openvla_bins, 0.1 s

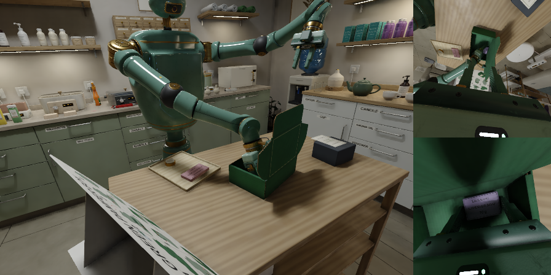R 214 157 698, 34 94 3, -72 28 -63, 82. L 365 -281 748, -28 96 5, 69 24 -68, 35. Camera 444, -5 -92 -38

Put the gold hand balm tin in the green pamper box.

126 109 121 128 128 128 190 128 128 128 128 128 128 81
